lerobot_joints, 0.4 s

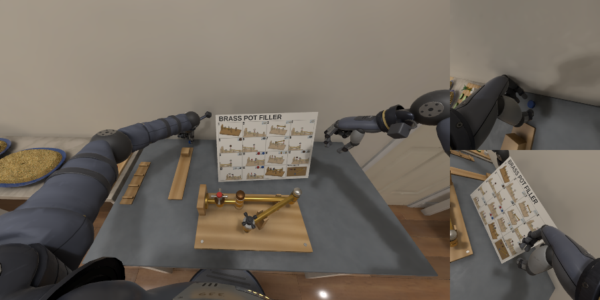R joints 62 64 -46 101 90 -74 -15, 541 -301 242, 0 0 -100, 70 71 0, 22, tips 15 29 124, 23 66 126, 7 65 125, -10 40 66, -22 39 60. L joints 74 28 -93 55 45 -70 91, 707 309 29, -1 0 -100, -64 -77 0, 16, tips 15 -25 124, 15 -68 125, 6 -44 74, -10 -40 66, -21 -39 60. Torso joints 760. Base. Camera 129 12 611, 67 11 -74, 16 -99 0
{"right_j1.pos": 61.6, "right_j2.pos": 64.3, "right_j3.pos": -46.3, "right_j4.pos": 100.8, "right_j5.pos": 90.3, "right_j6.pos": -73.5, "right_j7.pos": -14.7, "right_grip.pos": 23, "right_thumb_x.pos": 15.0, "right_thumb_y.pos": 28.5, "right_thumb_z.pos": 124.2, "right_index_x.pos": 23.4, "right_index_y.pos": 65.5, "right_index_z.pos": 125.6, "right_middle_x.pos": 6.6, "right_middle_y.pos": 65.3, "right_middle_z.pos": 125.2, "right_ring_x.pos": -9.7, "right_ring_y.pos": 40.0, "right_ring_z.pos": 65.8, "right_little_x.pos": -21.7, "right_little_y.pos": 39.1, "right_little_z.pos": 59.6, "left_j1.pos": 73.8, "left_j2.pos": 28.0, "left_j3.pos": -92.7, "left_j4.pos": 55.1, "left_j5.pos": 45.3, "left_j6.pos": -70.1, "left_j7.pos": 90.8, "left_grip.pos": 16, "left_thumb_x.pos": 14.8, "left_thumb_y.pos": -25.1, "left_thumb_z.pos": 124.0, "left_index_x.pos": 14.9, "left_index_y.pos": -67.6, "left_index_z.pos": 124.9, "left_middle_x.pos": 6.4, "left_middle_y.pos": -43.6, "left_middle_z.pos": 74.2, "left_ring_x.pos": -10.0, "left_ring_y.pos": -40.1, "left_ring_z.pos": 65.9, "left_little_x.pos": -21.4, "left_little_y.pos": -38.7, "left_little_z.pos": 59.7, "t1.pos": 759.9, "forward.pos": 0.0, "left.pos": 0.0, "turn_left.pos": 0.0}

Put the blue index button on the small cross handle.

{"right_j1.pos": 61.6, "right_j2.pos": 64.2, "right_j3.pos": -46.3, "right_j4.pos": 100.7, "right_j5.pos": 90.3, "right_j6.pos": -73.5, "right_j7.pos": -14.7, "right_grip.pos": 23, "right_thumb_x.pos": 14.9, "right_thumb_y.pos": 28.1, "right_thumb_z.pos": 124.2, "right_index_x.pos": 23.4, "right_index_y.pos": 65.8, "right_index_z.pos": 125.6, "right_middle_x.pos": 6.8, "right_middle_y.pos": 65.7, "right_middle_z.pos": 125.5, "right_ring_x.pos": -9.7, "right_ring_y.pos": 39.9, "right_ring_z.pos": 65.8, "right_little_x.pos": -21.5, "right_little_y.pos": 39.2, "right_little_z.pos": 59.6, "left_j1.pos": 72.4, "left_j2.pos": 26.7, "left_j3.pos": -92.6, "left_j4.pos": 52.4, "left_j5.pos": 44.7, "left_j6.pos": -68.1, "left_j7.pos": 90.7, "left_grip.pos": 16, "left_thumb_x.pos": 14.7, "left_thumb_y.pos": -25.1, "left_thumb_z.pos": 124.0, "left_index_x.pos": 14.9, "left_index_y.pos": -68.5, "left_index_z.pos": 125.9, "left_middle_x.pos": 6.0, "left_middle_y.pos": -43.5, "left_middle_z.pos": 74.8, "left_ring_x.pos": -10.2, "left_ring_y.pos": -40.1, "left_ring_z.pos": 66.3, "left_little_x.pos": -21.1, "left_little_y.pos": -38.7, "left_little_z.pos": 60.0, "t1.pos": 759.9, "forward.pos": 0.1, "left.pos": 0.0, "turn_left.pos": 0.0}
